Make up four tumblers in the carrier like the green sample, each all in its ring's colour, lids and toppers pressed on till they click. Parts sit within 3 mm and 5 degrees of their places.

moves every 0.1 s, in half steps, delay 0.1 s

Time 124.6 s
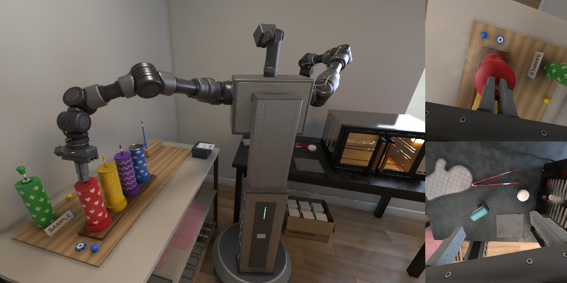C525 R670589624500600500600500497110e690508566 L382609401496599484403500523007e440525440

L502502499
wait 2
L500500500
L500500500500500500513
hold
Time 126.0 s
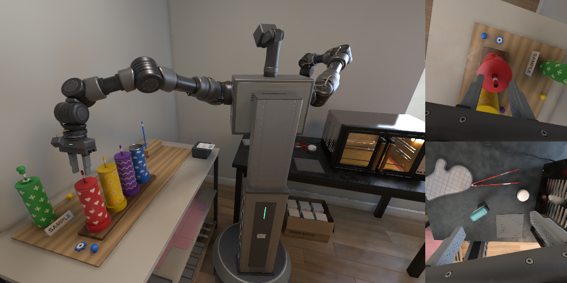C525 R670589624500600500600500497110e690508566 L382599401496599484403500523048e440519442

L474482586498520504532
L466496603498526504500
L464500611496528505500
L465500613497528507500
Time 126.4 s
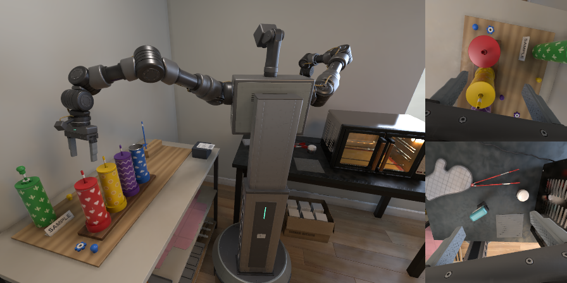C525 R670589624500600500600500497110e690508566 L377593417491598484407498536092e443511444

L468500613497528507500
L470498612497528507500e485492521
L472500615499528506500
L475500616499528506500
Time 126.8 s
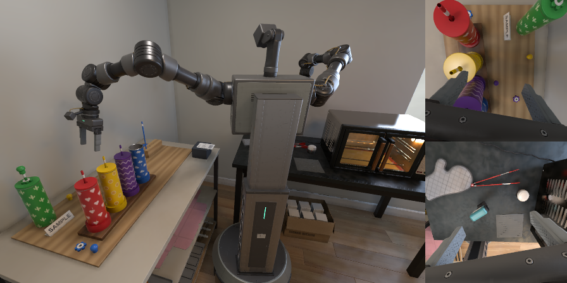C525 R670589624500600500600500497110e690508566 L370593440484597483416495554092e441507449

L479500616496528505500
L484500615496528505500
L487500617497528507500
L490500618499530506500
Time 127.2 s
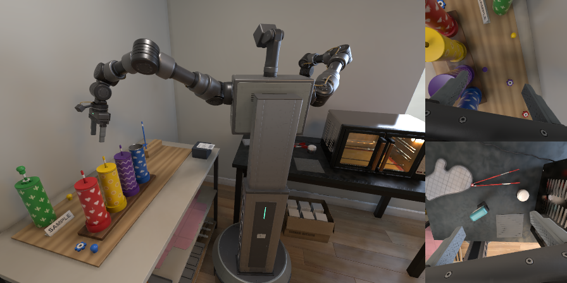C525 R670589624500600500600500497110e690508566 L366593464477596485429494570092e437505456

L492500617499530506500
L492500617497528507500
L493500619496528505500
L493500619496528505500
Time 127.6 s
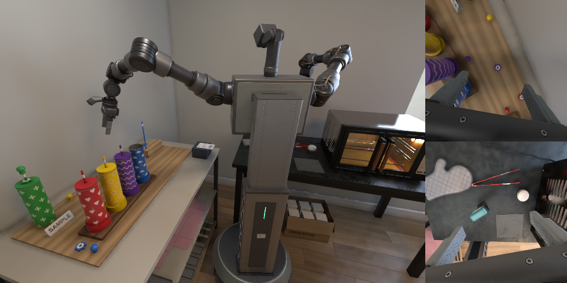C525 R670589624500600500600500497110e690508566 L364593488470595488445493583092e432504465

L491500620497530507500
L492500617497530507500
L495498618497528507500e472514561
L497500618497528507500
